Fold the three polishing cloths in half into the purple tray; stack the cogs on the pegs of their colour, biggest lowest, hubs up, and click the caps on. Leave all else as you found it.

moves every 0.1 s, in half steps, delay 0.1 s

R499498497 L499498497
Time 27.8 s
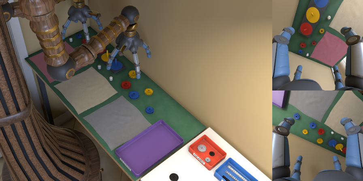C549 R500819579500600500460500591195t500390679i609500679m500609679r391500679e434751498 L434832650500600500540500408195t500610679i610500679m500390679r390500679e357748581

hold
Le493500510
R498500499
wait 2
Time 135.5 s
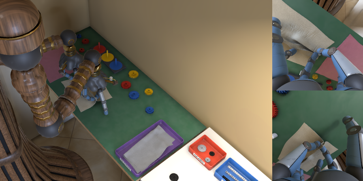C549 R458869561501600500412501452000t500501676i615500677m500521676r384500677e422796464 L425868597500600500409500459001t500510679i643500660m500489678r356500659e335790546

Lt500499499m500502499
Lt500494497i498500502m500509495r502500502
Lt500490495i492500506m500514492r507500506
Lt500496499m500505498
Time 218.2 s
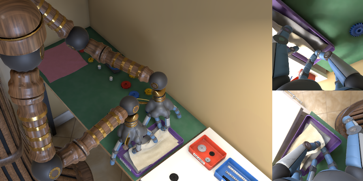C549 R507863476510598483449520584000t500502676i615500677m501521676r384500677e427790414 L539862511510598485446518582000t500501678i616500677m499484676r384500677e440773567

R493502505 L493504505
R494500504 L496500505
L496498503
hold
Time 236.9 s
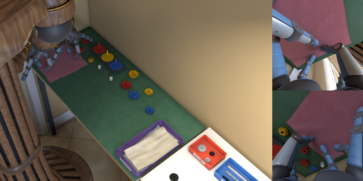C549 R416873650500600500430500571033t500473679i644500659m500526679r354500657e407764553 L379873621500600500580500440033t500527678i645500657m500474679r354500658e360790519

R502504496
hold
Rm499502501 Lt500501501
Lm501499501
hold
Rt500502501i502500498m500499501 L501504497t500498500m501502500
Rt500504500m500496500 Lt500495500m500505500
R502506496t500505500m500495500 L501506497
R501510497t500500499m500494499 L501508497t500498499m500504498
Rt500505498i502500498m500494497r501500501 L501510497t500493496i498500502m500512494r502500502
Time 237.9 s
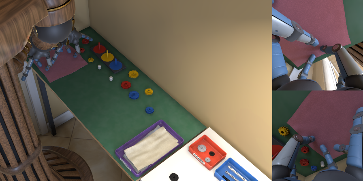C549 R416873650500600500430500571031t500475680i643500660m500525680r354500657e407764553 L379872621500600500580501440030t500524679i645500657m500474680r354500658e360790519

R501512494t500510496i499500501m500487494r503500503 Lt500488494i495500504m500518491r506500505
Rt500515493i495500504m500482490r506500505 Lt500488495i492500506m500517492r510500508
R499508498t500512494i492500506r508500506 Lt500491496i492500506
Ri491500507m500492496r508500506 Li492500506r508500506
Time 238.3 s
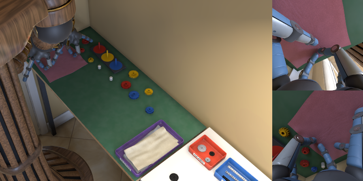C549 R417874649501600499430501571007t500484675i640500663m500510672r358500661e407764553 L379874620500600500580500440002t500513674i639500662m500492671r362500664e360791519

Rt500490505i508500493m500509508r494500496 Li492500505m500502500r508500506
Lt500508506i510500493m500488509r490500491
Rm500507507 Lt500505506m500490509
Rt500493504m500502504 Lt500503505m500494506r488500490
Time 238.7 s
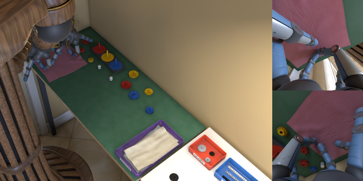C549 R416874650500600500430500571008t500483675i642500661m500511675r355500659e407764553 L379874621500600500580500440001t500512674i635500665m500492673r366500667e360790519

Rm500500503 Lt500500503m500499503
Rm500499502 Lt500498502m500500502
R501500497m500498502 L502500499t500498502m500501502
Rm500498502 Lt500497501m500502501
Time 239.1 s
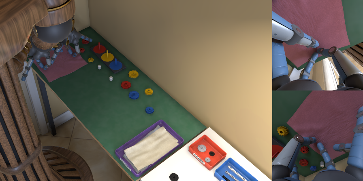C549 R416873650500600500430500571010t500480677i646500657m500509678r356500659e407764553 L379873621500600500580500440003t500511678i646500657m500489678r354500657e360790519

Rm500497501 L499502498t500496501m501503501
Rm500495502 Lt500495500m501504500
Rt500501500m500495501 Lt500499499m501506501
Rt500507497i497500503m500492494r500500499 Lm500507501
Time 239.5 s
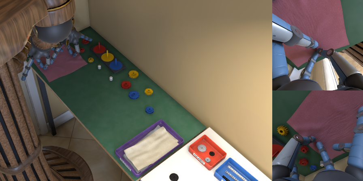C549 R415873650500600500430500571010t500477679i646500657m500507680r356500659e407764553 L379872621500600500580500440000t500509680i646500657m500490679r354500657e360790519

Rt500511495i493500506m500486489r504500503 Lt500495498m500506499
Rt500502501i500500499m500501501r497500498 Lt500488495i497500503m500509492r505500504
Rt500497502i502500498m500505503 Lt500483491i493500506m500514487r508500506
Rt500501500i501500499m500496499r495500495 Lt500483491i491500508m501517487r508500506
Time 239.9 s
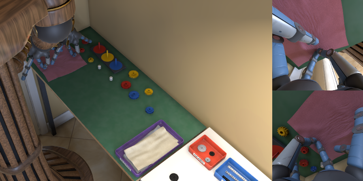C549 R416873650500600500430500571000t500483677i642500660m500500677r360500663e407764553 L378872621499600501580501440000t500508680i645500659m499494680r357500659e360791519

R501504497t500502501i502500498m500501502r496500496 L502508496i492500506r508500506
R501506497 L502510496t500486492i492500506r508500506
Rt500500501i502500499m500501501 Li492500506r508500505
Rt500505497i497500503m500493497r498500498 Li492500505r508500505
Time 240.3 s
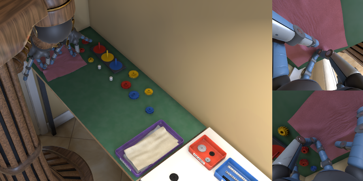C549 R416873650500600500430500571000t500484678i645500658m500499678r359500662e407764554 L379873621499600501580501440000t500506679i634500667m500492679r367500667e360790519

Rt500509494i493500506m500486492r502500502 L501512497i493500505r508500505
Rt500511494i492500506m500484491r506500505 Lr507500504
Ri492500506r507500505 Li496500502r507500504
Ri492500506r507500505 Li501500499r507500504
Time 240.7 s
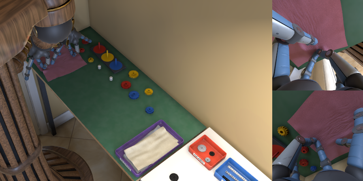C549 R416873650500600500430500571000t500484678i638500663m500497678r363500665e407764554 L379873621499600501580501440000t500506679i628500672m499492679r376500672e360791519

Ri492500505r505500504 Li502500499r506500503
Ri492500505r506500504 Li498500501r506500503
Ri492500505r505500503 Li497500502
R501504497i492500505r502500501 L501508497i499500501
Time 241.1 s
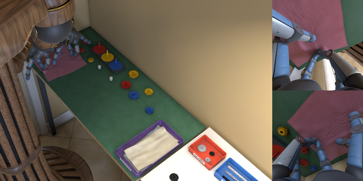C549 R416873650500600500430500571000t500484678i629500670m500497678r372500672e407764554 L379873621499600501580501440000t500506679i626500673m499492679r383500676e360791519

R501502497i491500505 L501506497i499500500
R502496496i491500504 L502502496i501500499
R502492496i493500503 L501498494
R501488497 L500494496499500498500i497500501
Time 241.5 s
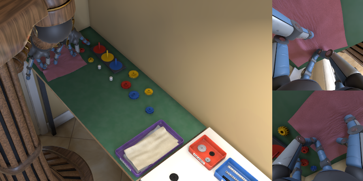C549 R416873650500600500430500571000t500483678i618500676m501497678r377500675e407764553 L379872621499600500580501440000t500506679i625500673m499492679r384500677e360791519

R501486497t500511494i498500501 L500492496
Rt500501501i529500481m499504502r478500483 L501492497i496500502
R501496497500498500500t500504501i530500481 Li495500502
Rt500505500m500507500r481500485
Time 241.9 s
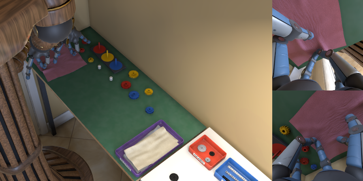C549 R416871650500600500429500571000t500483679i631500669m500500679r369500669e406765552 L379871621500600500580500440000t500506679i621500675m500492680r384500677e360790518

Rt500506499m500505499 Lt500493496i498500501m500512494r497500499
R501498497t500507499 Li504500498r493500497
Rt500506500 L501498497t500494496m500510494r494500497
Rt500505500 Lt500498498i507500496m501504497r493500496
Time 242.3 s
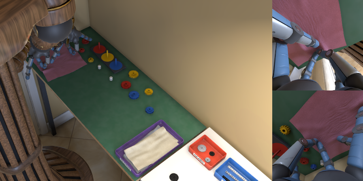C549 R416871650500600500429500570000t500490679i646500657m500507680r359500662e406765552 L379871621500600500580500440000t500506679i620500675m499492680r380500675e360790519

Rt500503498i498500502m500493496r497500497 Lt500499499i512500493m501503498r488500493
Ri496500503m500493497r499500499 Lt500498498i514500492m501504497r486500492
Ri496500503 Lt500497498i509500494m500506497r491500494
Rt500503498i496500503m500493496r499500499 Li502500498r498500498
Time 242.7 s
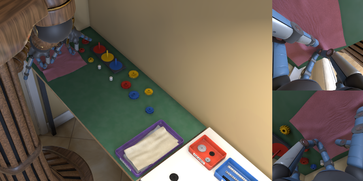C549 R416871650500600500429500570000t500492679i644500659m500508680r360500663e406765552 L379871621500600500580500440000t500508679i632500669m500491680r369500669e360790519

Rt500502499i497500502m500496497 Lt500499498m500503497r501500500
R501494497t500490501i500500501m500509500r497500497 L499496498t500511501i504500497m500490500r496500497
R501492497t500473503i504500497m500525501r493500494 L499492498t500527501i509500493m500473501r491500494
R500490496t500471501i506500495m500530501r492500493 L499488498t500530501i510500492m500468501r490500493
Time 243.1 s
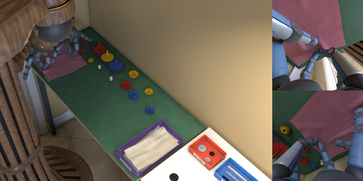C549 R416870650500600500429500570004t500486679i641500662m500510679r363500665e406765552 L379871621500600500580500440006t500514679i636500665m500488678r364500665e360790519

R500490496t500482499m500524499 L499488498t500519499i508500494m500474500r492500493
R500490496t500490498i502500498m500516499 L499490498t500512499i505500496
R501490497r495500496 L501490497
R501492497 L501492497t500503500
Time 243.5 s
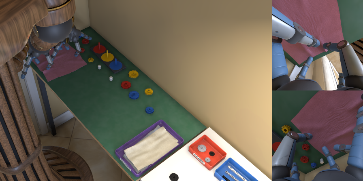C549 R416868650500600500429500570058t500461679i646500658m500539679r359500662e405765551 L378868621500600500580500440062t500541679i645500658m500459679r355500658e360790518

R501494497r496500496
L500498500t500499500m500501500
hold
L501498497
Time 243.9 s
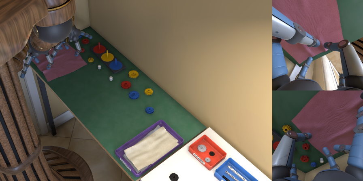C549 R416868650500600500429500570063t500459679i646500658m500542679r355500658e404765551 L378868621500600500580500440064t500542679i646500658m500458679r354500657e360790519

hold
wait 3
R501502497 L502502499
R501506497 L502506499
R501508497 L503508501
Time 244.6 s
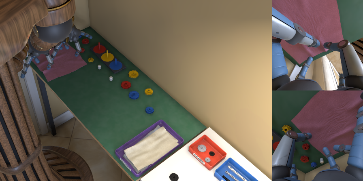C549 R416868650500600500429500570063t500459679i646500658m500542679r354500657e404765551 L379868621500600500580500440063t500542679i646500657m500459679r354500657e360790519

R501510497 L503510501
R501510497 L504510500503502501500
R499508498 L503510498
R499506498 L503506498
